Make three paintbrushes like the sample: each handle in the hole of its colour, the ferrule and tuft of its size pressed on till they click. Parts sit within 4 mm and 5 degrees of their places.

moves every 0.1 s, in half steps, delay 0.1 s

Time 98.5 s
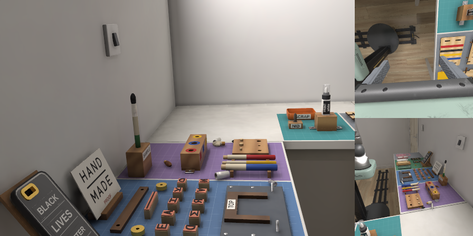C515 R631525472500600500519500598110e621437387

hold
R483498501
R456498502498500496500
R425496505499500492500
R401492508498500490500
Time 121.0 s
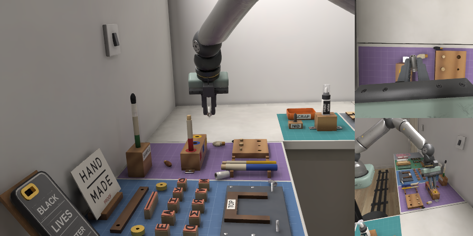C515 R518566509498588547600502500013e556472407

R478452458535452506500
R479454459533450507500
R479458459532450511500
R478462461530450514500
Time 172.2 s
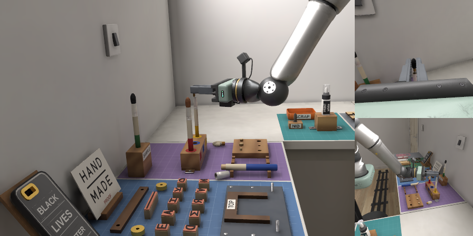C515 R508549505414500551551500586009e613477479

hold
hold
hold
hold
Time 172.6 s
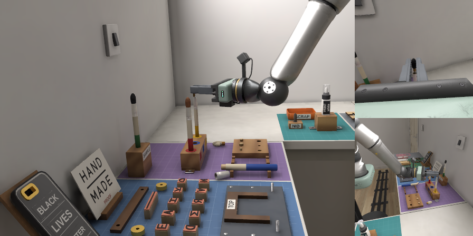C515 R508549505414500551551500586009e613477479

hold
hold
hold
hold
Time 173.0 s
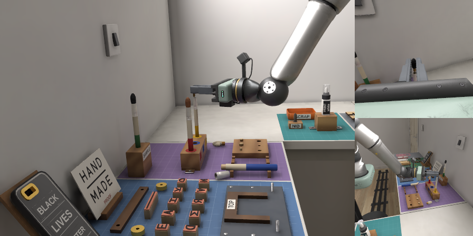C515 R508549505414500551551500586009e613477479

R501500498
R504500498
R504502498
R501508498
R500512500
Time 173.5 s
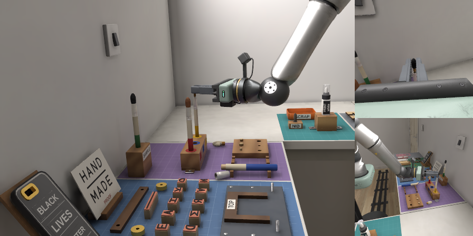C515 R509550504414500551551500586009e613478480

R499510502
R500508500
R500506500
hold
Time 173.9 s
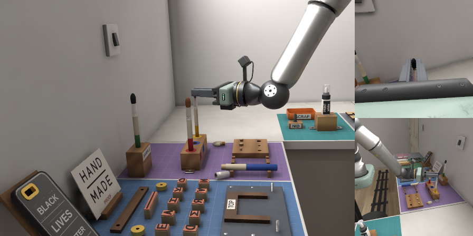C515 R508552504414500551551500586009e613479481

hold
R500506500
R500512500
R500516500
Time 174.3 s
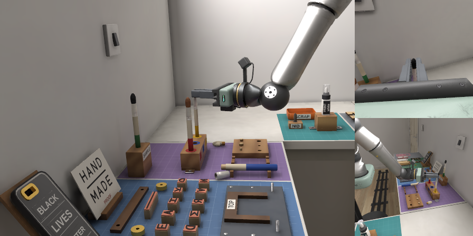C515 R508552505414499551551500586009e612480481

R500520500
hold
hold
hold
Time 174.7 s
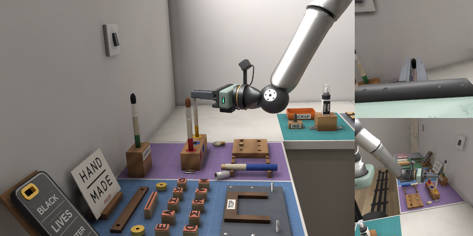C515 R508552504414497551551500586009e612482482

R503510500
R503504500497500495516
R500502500
hold
R500498500
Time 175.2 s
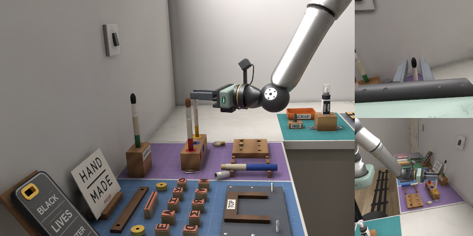C515 R508553504414499551551500586025e612480481

hold
hold
hold
R511498493
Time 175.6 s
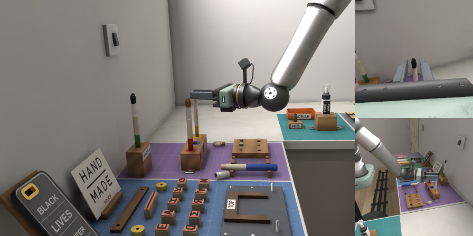C515 R508553504414500551551500586025e612480481

R523494485498500496500
R540492468491496482500
R550494453483492467500e544410438
R548498449478492458500e540398416
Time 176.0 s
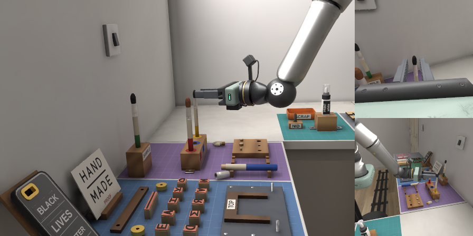C515 R515551499413510549549500587025e618468473

R540506453476490451500e526402401
R530510452476490448500e514414399
R527510455476492448503
R522514456476492448500
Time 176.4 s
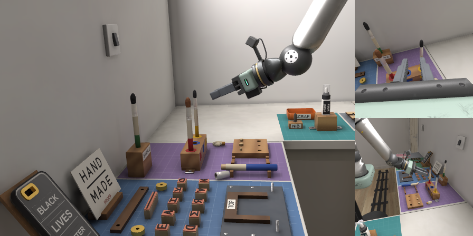C515 R523553489421549538542499591027e622450452

R522518456477492447500
R522520456478492445500
R519520453478490445500
R517522455480492446500
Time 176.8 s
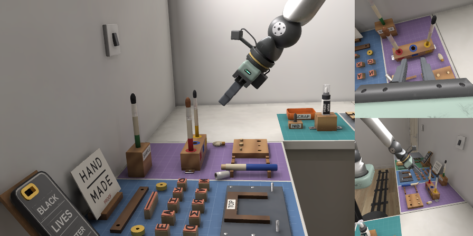C515 R528556479446581522536499593028e614443437

R518524457480494446500
R518526457481492445500
R519530459482492443500
R518534457484492442500e433536530
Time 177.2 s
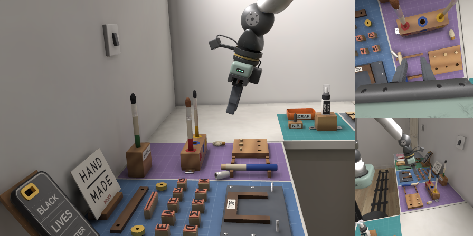C515 R531561469482598507530499595028e602446435

R518540457484492442500
R518546460484492445500
R515550460485492446500
R513556466489494451500
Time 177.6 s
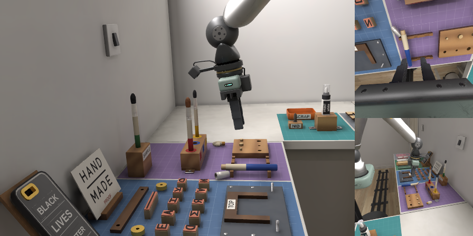C515 R535571460524597495524499597028e584458442

R512560476493494462500
R509550486494496479500
R502534494
R500516500500500500500
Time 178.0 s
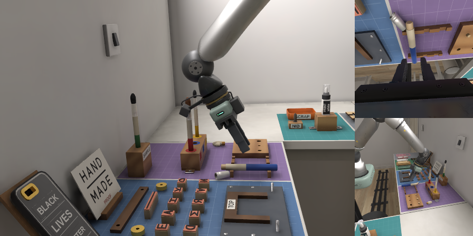C515 R537582455547588491520500598028e573468445

hold
R500500500
hold
R500504500
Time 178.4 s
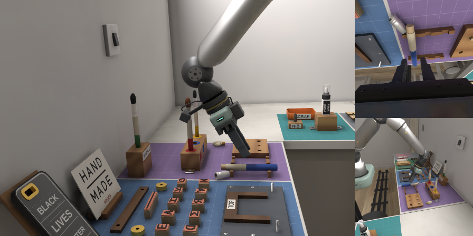C515 R537583456546588491520500598028e573469445

R501518498
R501534498
R500542500
R500540500
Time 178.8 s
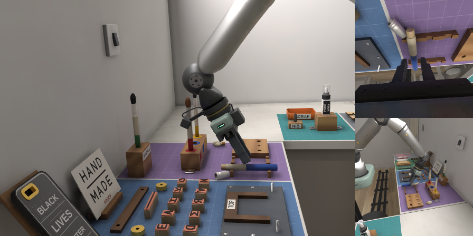C515 R537590455546588491520500598028e570472447

R500530500
R500518500
R500510500
hold
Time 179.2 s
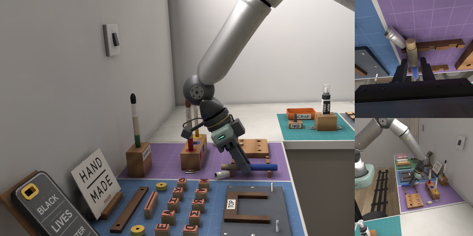C515 R537594455546588491520500598028e568475447

R500502500
R500500500500500500472
hold
hold
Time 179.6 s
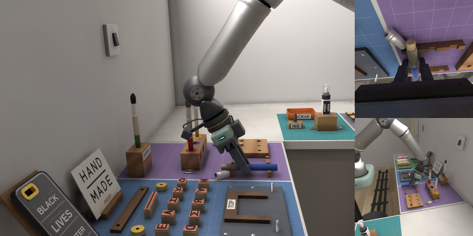C515 R537595455546588491520500598016e568475447

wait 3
R500496500
R499488502499500502500
R495462506501502508500
R490434512506502518500
